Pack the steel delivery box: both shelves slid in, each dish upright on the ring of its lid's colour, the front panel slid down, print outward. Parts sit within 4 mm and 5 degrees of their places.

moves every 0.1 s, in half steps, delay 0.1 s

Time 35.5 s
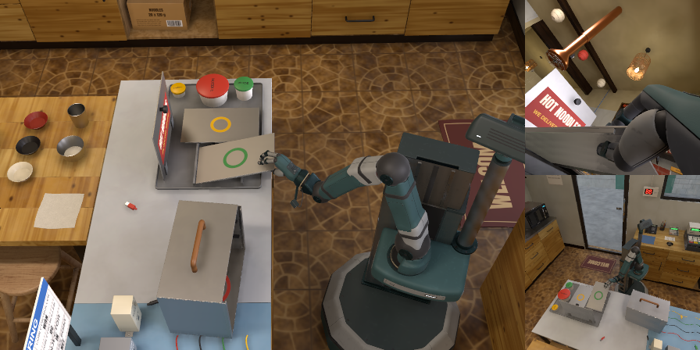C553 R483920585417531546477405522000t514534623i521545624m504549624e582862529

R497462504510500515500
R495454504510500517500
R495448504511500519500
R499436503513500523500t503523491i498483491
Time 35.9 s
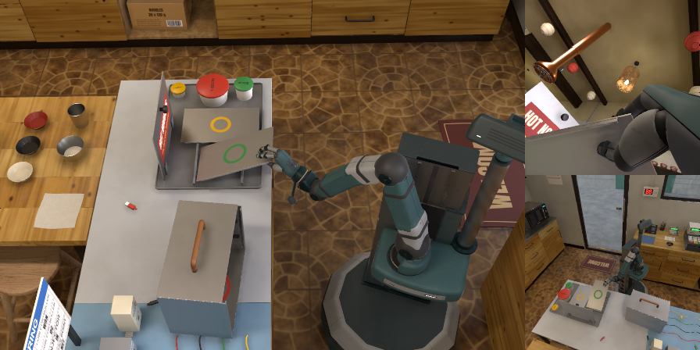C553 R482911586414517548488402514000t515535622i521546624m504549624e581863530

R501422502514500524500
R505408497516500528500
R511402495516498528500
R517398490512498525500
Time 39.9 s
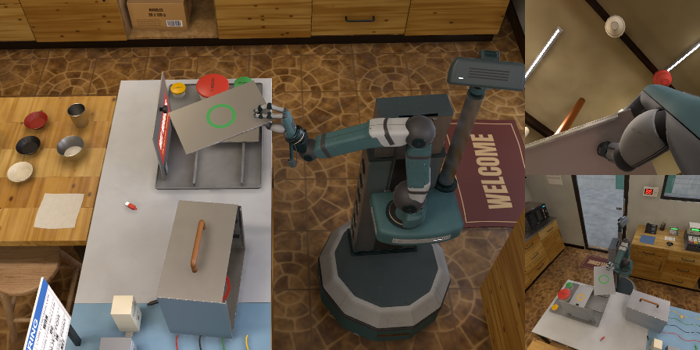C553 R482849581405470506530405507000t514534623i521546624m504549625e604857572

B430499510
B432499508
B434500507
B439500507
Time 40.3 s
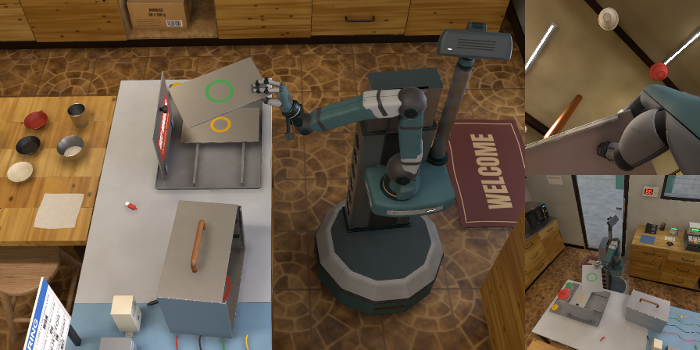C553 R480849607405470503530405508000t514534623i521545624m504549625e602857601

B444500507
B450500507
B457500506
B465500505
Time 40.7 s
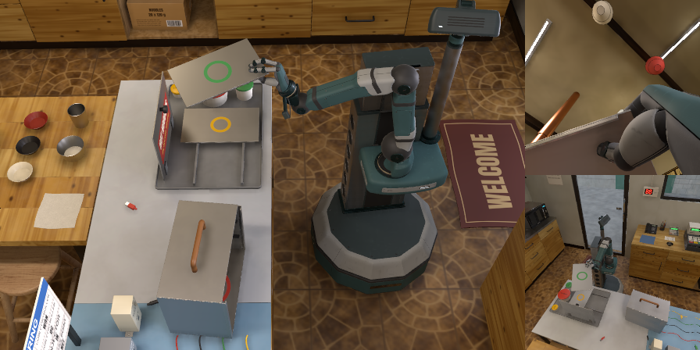C553 R478849628404470501530405508000t514534623i521545624m504549625e600857623

B473500504
B482500502
B491500501
hold
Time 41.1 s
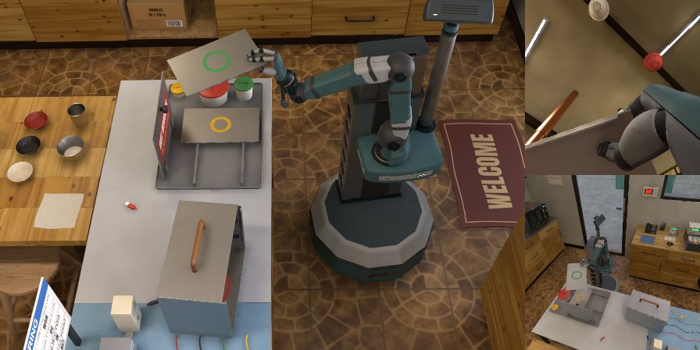C553 R476849637404470500529405509000t514534623i521545624m504549625e599857631

hold
hold
R503500496
R513502472501494502500
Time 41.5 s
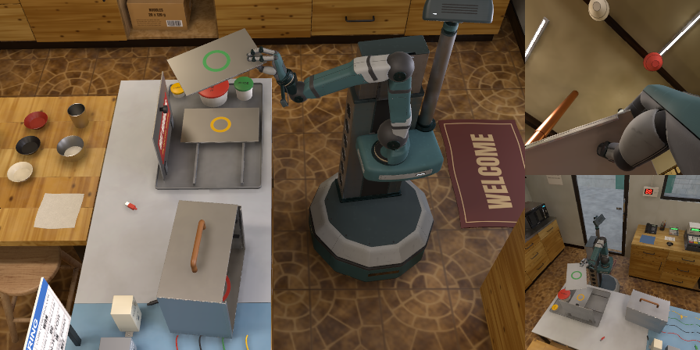C553 R476849637404470500529405509000t514534623i521545624m504549625e599857631

R524504444500488500500
R536506421500482500500
R541508410500478500500
R544508402500476500500
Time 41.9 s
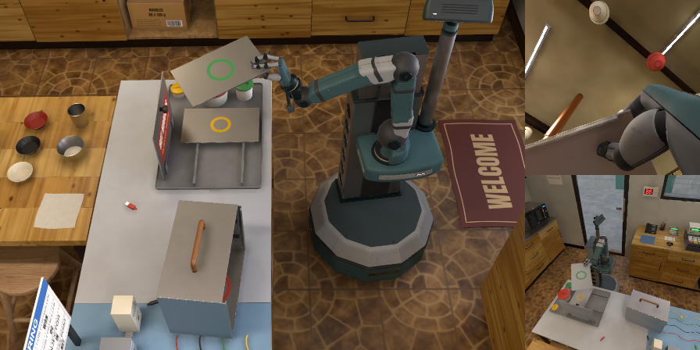C553 R482851624405472491527404511000t514534623i521545624m504549625e606857631

R545508399500474500500
R546508396501472502500
R547508394501472502500
R547508394500472500500
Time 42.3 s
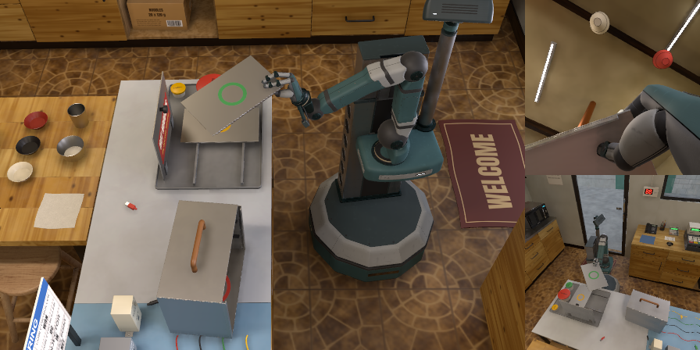C553 R492853603408473473524404516000t514534623i521545624m504549625e612857632

R546508396500472500500
R546510396502472499500
R545512394502470499500
R544514393500470500500
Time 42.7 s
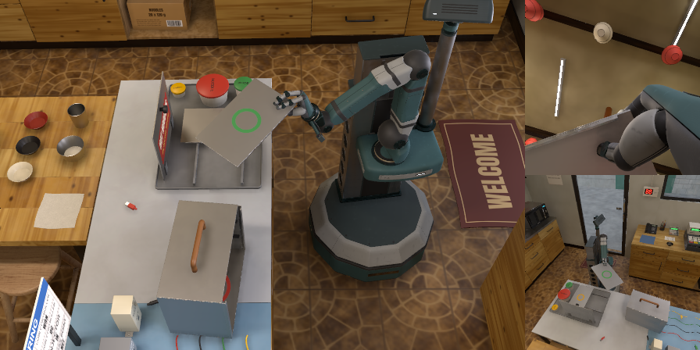C553 R502855582414475455518404519000t514534623i521545624m504549625e613857634

R542516392501472502500
R540518393503472501500
R536522394502472499500t505524491i498481489m501492496
R533528393502474499500
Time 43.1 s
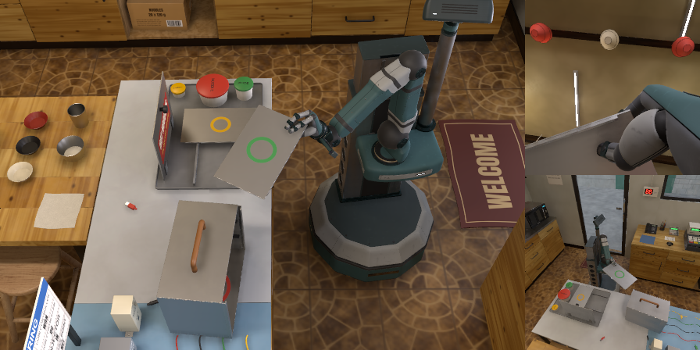C553 R510859560424476439513403522000t514534623i521545624m504549625e607857632

R526534392503476501500
R523538394501478502500
R516544395500480500500
R509550398502482499500
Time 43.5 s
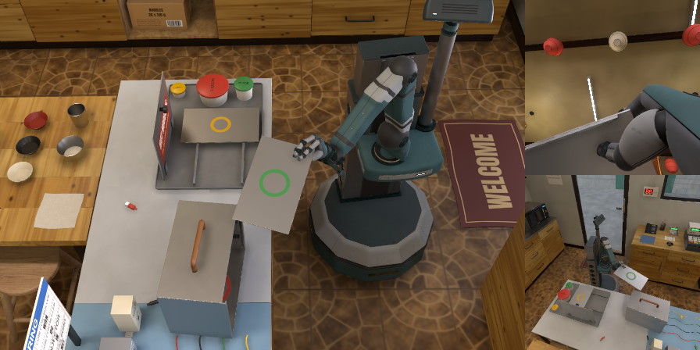C553 R515867538435478428508403522000t514534623i520545624m503549625e597858622

R500556402502484499500
R493562406502488499500
R488566409503490501500
R484568415501492502500
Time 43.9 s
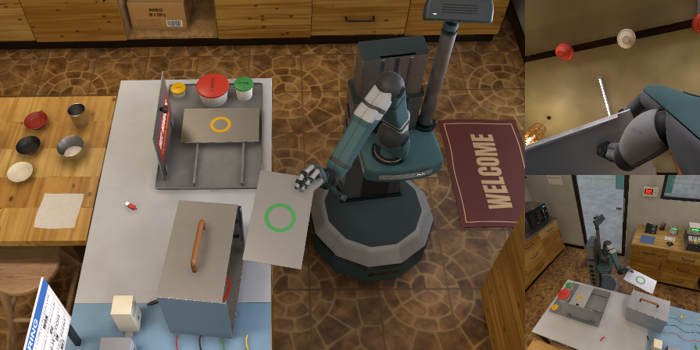C553 R514879518442481421504402520000t514534623i520545624m503549625e585863606

R479570419502492499500
R476572421502492499500
R474568426
R476558440500496500500
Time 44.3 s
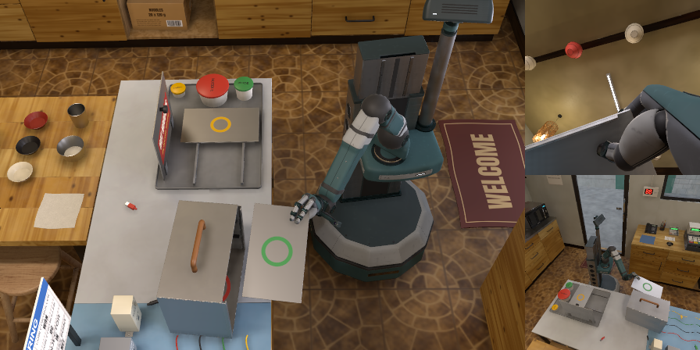C553 R509895500445483418502402519000t514534623i520545624m503549625e574874590

R484542457500496500500
R492520479
hold
hold
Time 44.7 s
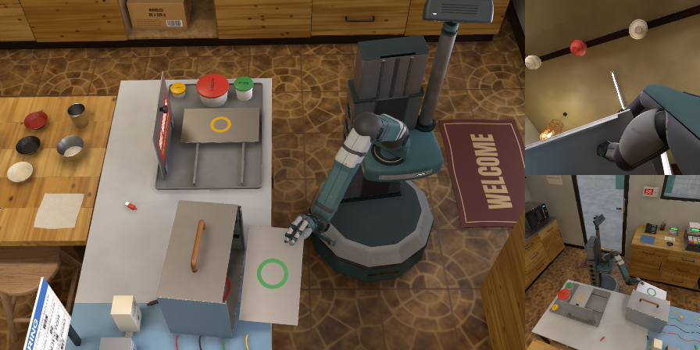C553 R507903492447484417501402519000t514534623i520545624m503549625e571879585

hold
hold
hold
R498496501498500501500
hold
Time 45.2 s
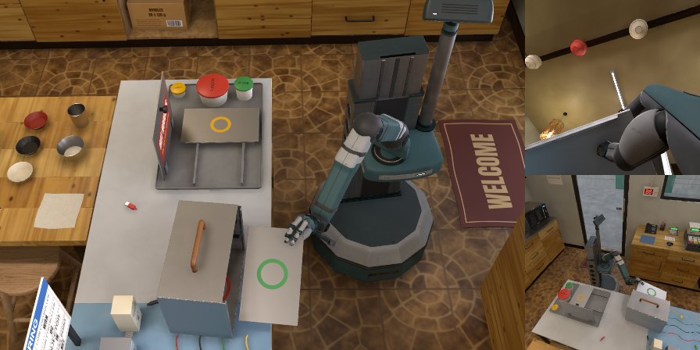C553 R506902492447484417501402518000t514534623i520545624m503549625e571879585

hold
hold
R486502504496502502500
R473504504493504503500
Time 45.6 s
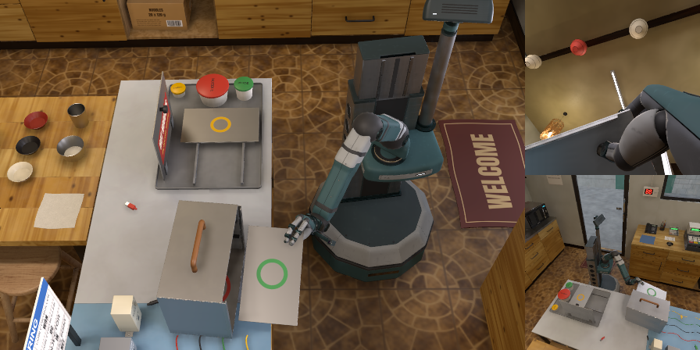C553 R505902493446483417501402519000t514534623i520545624m503549625e570880585

R466504503
R468498502496502500500
R467494505496502497500
R467494505498502496500
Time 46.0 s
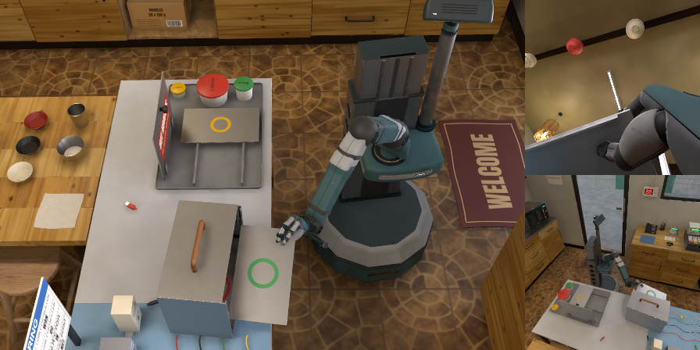C553 R498902493445482419501402521000t514534623i520545624m503549625e567883584

R467494505498502496500
R468494507498500496500
R469498506500500496500
R474500506502502495500
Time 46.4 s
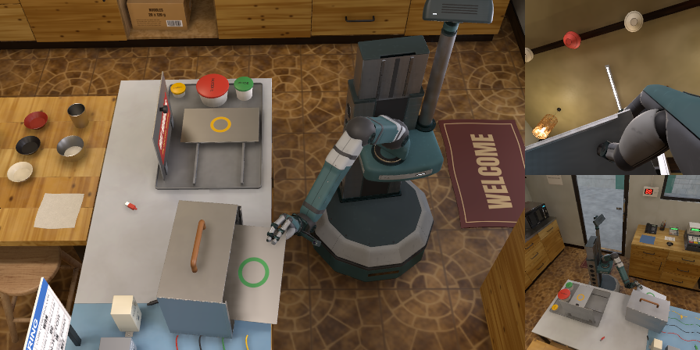C553 R492902494444484419497402520000t514534623i520545624m503549625e565883584

R483504506504502494500
R490508507507502492500
R494512505513502490500
R495518504516504488500
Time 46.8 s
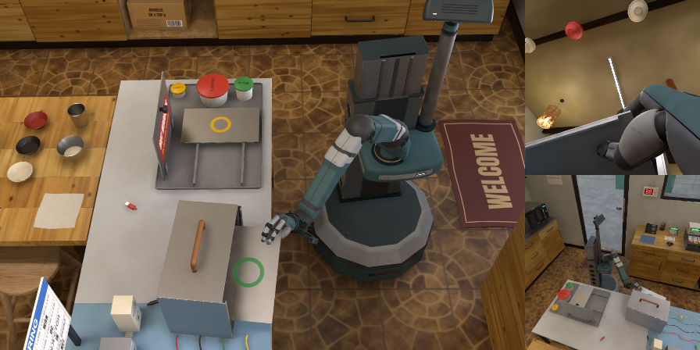C553 R489904494442493419492401514000t514534623i520545624m503549625e566881587

R495522504518504487500
R495520504520504486500
R495518504518502487500
R497514504513502490500
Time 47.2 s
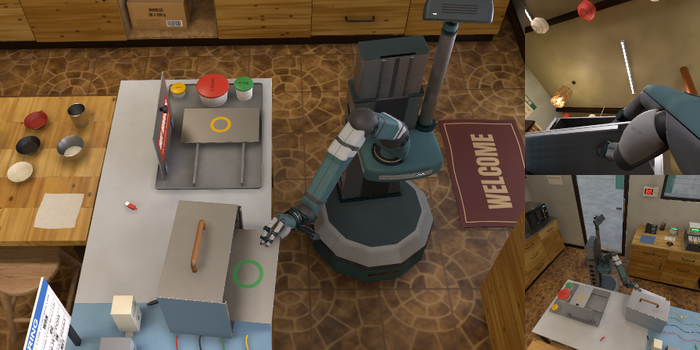C553 R488909495440510420482402501000t514534623i520545623m503549625e568877590

R499508503508502494500
hold
hold
R484500503500502500500
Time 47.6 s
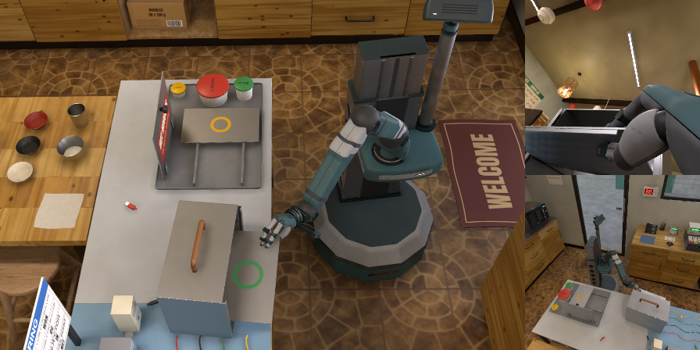C553 R488911495440515421480402497000t514533624i520544623m503549625e569876591

R467502505502504499500
R458504505501506497500
R461502505502506499500
R459504506504506498500
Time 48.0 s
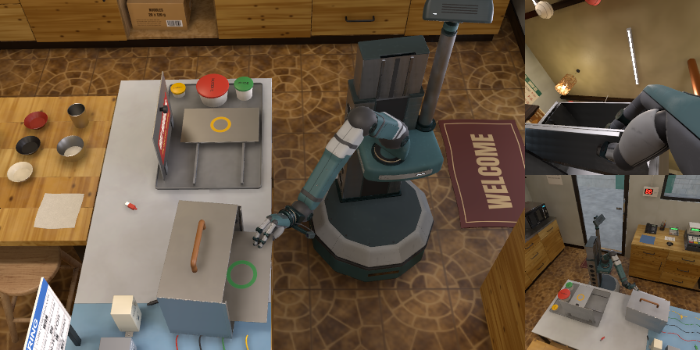C553 R480911496438516423479402497000t514533624i520544623m503548625e566879590

R459504506503506496500
R459504506501506497500
R461508505502506499500
R467514505
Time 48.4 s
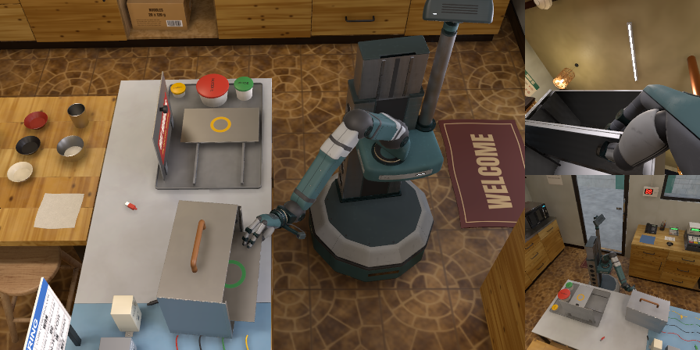C553 R472913497436518426477403496000t514533624i520544623m504548624e562881590

R476516505500504500500
R486512504
Rt505526490m501495497
hold
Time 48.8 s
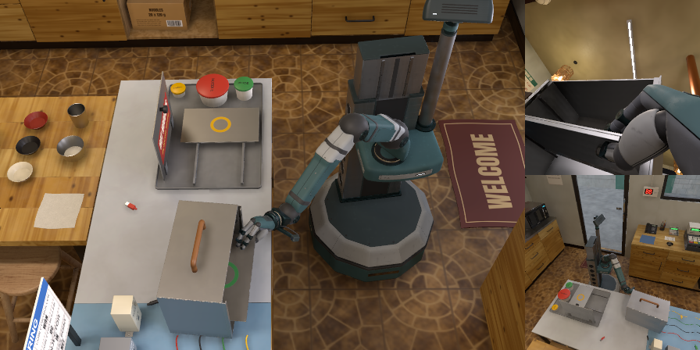C553 R469915497434518427477403496000t515533624i520544623m504548624e560884589

hold
Rt502514496i499491496m500497499
R499500503t499500500i500499500m499500500
Rt500498500i500502500m500502500
Rt500496500i500507502m500504500
Rt500491499i501516500m499516500
Rt500490500i500519500m500515500
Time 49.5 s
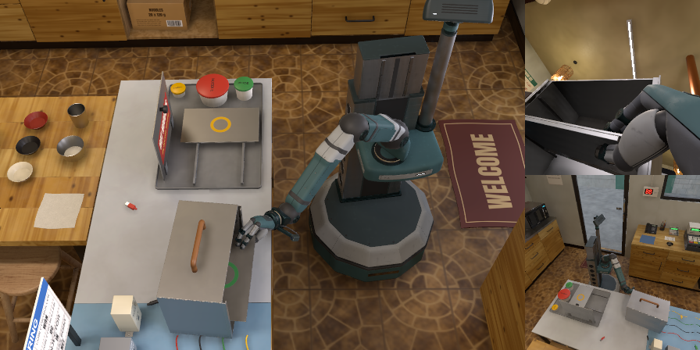C553 R468915498434518427477403496006t515529624i521549625m503551625e560884589

Rt500497500i500515500m500513500
Rt500503500m501509500
Ri500503501m501507501
Rm501505501
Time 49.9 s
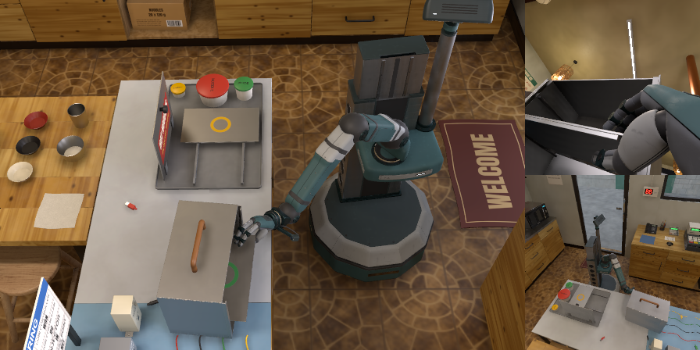C553 R468915498434518427477403496027t515525624i521566625m504568625e560884589

R502500499
R502502499502500499500m501500500
Rm500497500
R502502499503500501500m500496500
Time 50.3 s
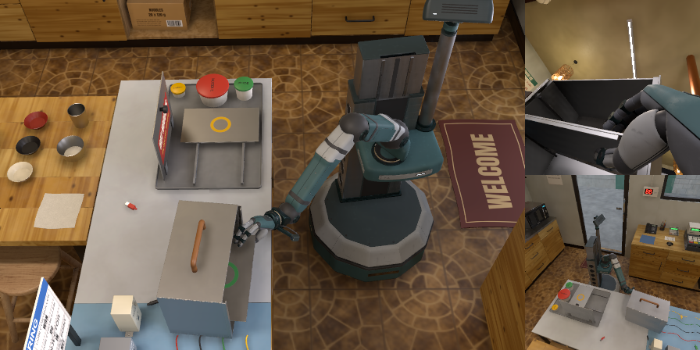C553 R469916498434519427477403495027t515526624i521567625m505571625e560883589

R507502497503500501500m499497500
R520502495502498499500
R536500492502496499500
R552498489503494501500
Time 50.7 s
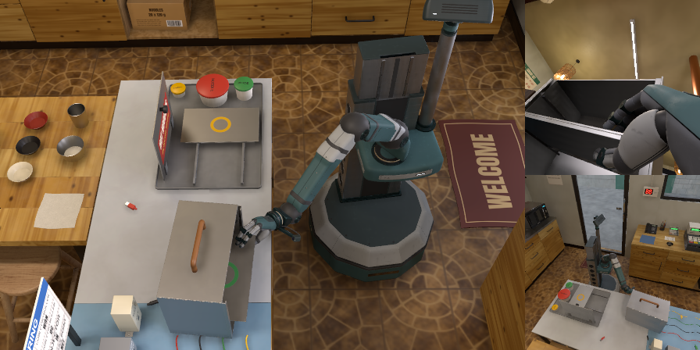C553 R471916497435520427477403494025t515526624i521567625m504567625e562882589

R554498479504492500500
R548496466504492500500
R530496450505494502500
R508492432504494505500
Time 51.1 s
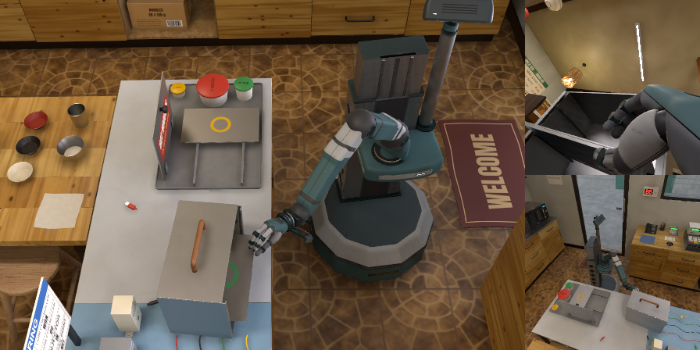C553 R482916491439522424478403490025t515526624i521567625m504567625e566880588

R494490421504496505500
R489488417504496505500
R483490435504498503500
R471494467501502502500
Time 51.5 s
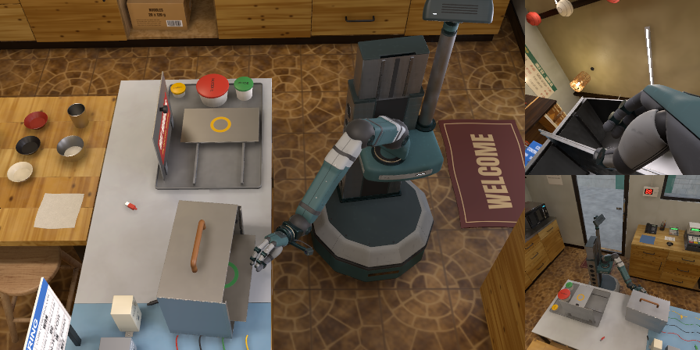C553 R480914475440523423482403486025t515526624i521567625m504567625e563888580

R463496491501504502500
R461498501500504500500
R460500504500504500500
R461500505500504500500t500501501
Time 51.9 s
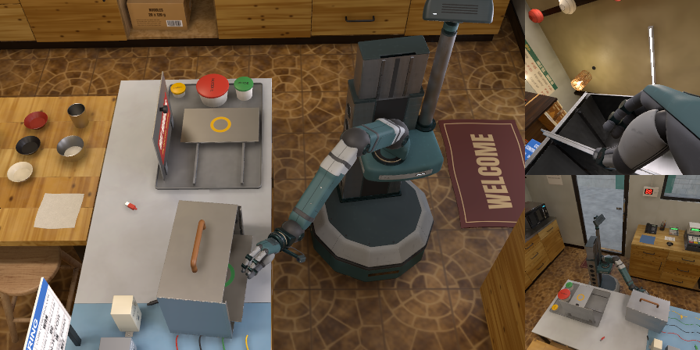C553 R473913473438523425482403486026t515526624i521567625m504567625e560892579

R461500505500504500500
R462498505498504501500
R471500505
R486500502500502500500
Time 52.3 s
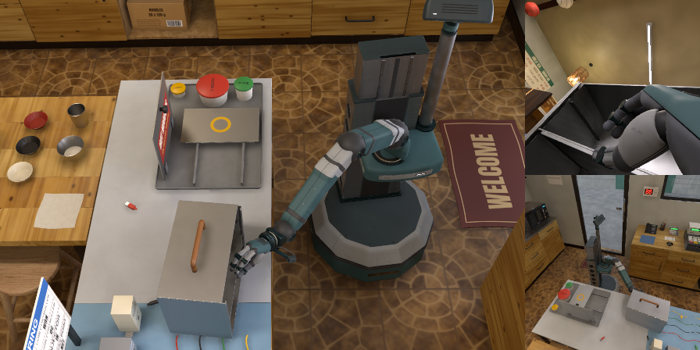C553 R465913473436522426481403487025t516527625i521567625m504567625e556896578

R496500502
Rt499500499
hold
R504498500t499502499
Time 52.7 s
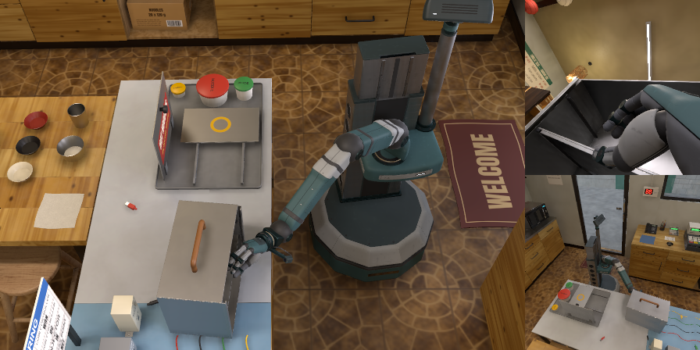C553 R464913474436523427481403487025t516527624i521567625m504567625e556897578

R528494507502498499500t500506499i500498499m500499499
R555488514505496496500t500510498i500495499m500497499
R573480523506494493500t501514497i499492498m500495499
R575484533507494492500t501511497i499493498
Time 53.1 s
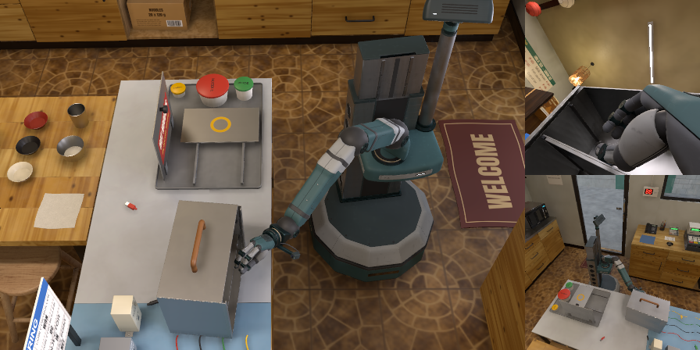C553 R473911477438526426479404484012t516536622i521562624m504564624e562887582

R560490556507498492500t499492502i500503501m500501501
R537496578507504492500t499488503
R517502596509508491500
R509504607509510491500
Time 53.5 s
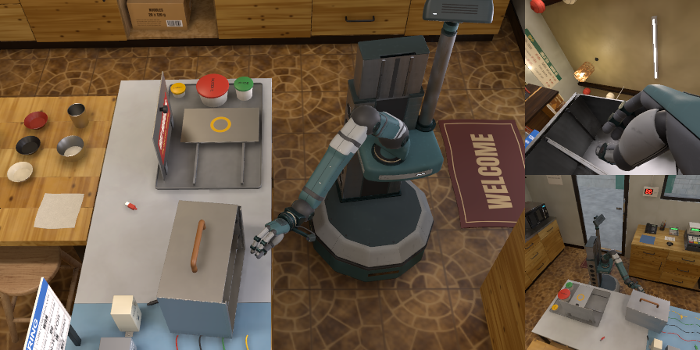C553 R482910492439533428473406479020t515530624i521564625m504565625e571874593

R502506612506512490500
R500506611506512490500
R500506613508514489500
R499504615507516488500
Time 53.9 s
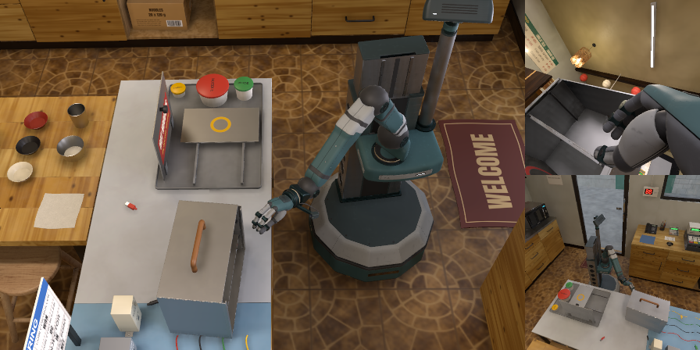C553 R483912516435541436465409478021t515529624i521565625m504565625e579865607

R497504614506516488500
R494506613506516488500
R492506614506518488500
R492504614506518488500
